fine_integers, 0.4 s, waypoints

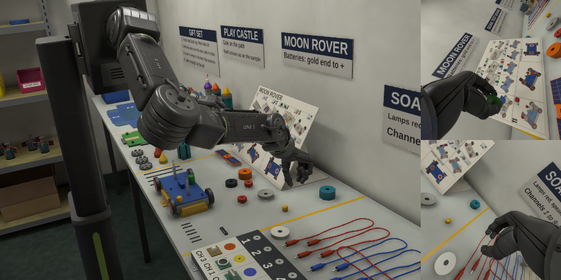R 406 -361 962, 0 0 -100, 99 17 0, 21, tips 12 22 104, 20 56 105, 6 56 105, -8 34 55, -18 33 50. L 460 248 982, 61 -2 -79, -53 72 -44, 15, tips 12 -25 104, 20 -52 106, 5 -53 105, -8 -36 47, -18 -35 43. Base. Camera -120 -1171 1451, 32 88 -35, 92 -38 -9
40572,-36061,96236,20218,24001,-20,2121,1243,2246,10435,1962,5606,10507,553,5650,10525,-791,3406,5536,-1808,3307,5008,45979,24789,98219,-9217,23384,-3493,1518,1244,-2477,10404,1960,-5178,10565,518,-5330,10485,-807,-3571,4741,-1798,-3515,4289,0,0,0

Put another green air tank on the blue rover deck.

40579,-36067,96233,20219,23999,-20,2116,1253,2225,10438,1960,5612,10505,550,5656,10522,-795,3350,5455,-1797,3315,5009,34044,15176,96475,-8559,26307,-2434,88,1394,-3677,10032,1846,-4469,10356,497,-4749,10240,-818,-3580,4813,-1807,-3440,4353,-1,7,-1
